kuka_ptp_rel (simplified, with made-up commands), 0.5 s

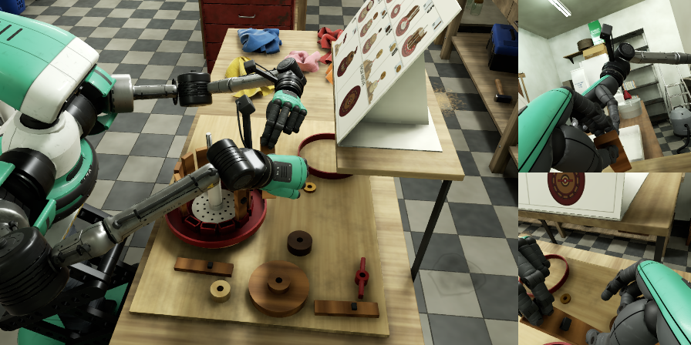R joints 134 46 -102 82 125 -55 42, 624 -91 251, -17 67 -73, 99 13 -11, 25, tips 15 20 124, 16 75 125, 6 44 67, -10 40 59, -22 41 54. L joints 94 25 -51 64 138 -69 -40, 592 -17 266, -25 -75 -62, -24 67 -71, 7, tips 15 -34 124, 24 -57 125, 7 -56 125, -10 -41 58, -21 -40 52. Torso joints 152. Base. Camera 652 -749 826, -8 75 -66, 99 10 -1

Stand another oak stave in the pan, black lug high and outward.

R: PTP_REL {A1 8.85, A2 -0.79, A3 -17.49, A4 8.92, A5 -25.73, A6 8.00, A7 40.71}
R: GRIP(25.2)
R: SET_middle({middle_x 0.0, middle_y -1.0, middle_z 4.8})
R: SET_ring({ring_x 0.0, ring_y -0.1, ring_z 2.2})
R: SET_little({little_x 0.6, little_y -1.6, little_z 4.6})
L: PTP_REL {A1 5.71, A2 -1.40, A3 -8.37, A4 4.46, A5 -5.31, A6 -3.73, A7 8.97}
L: GRIP(0.0)
SET_torso({t1 1.3})
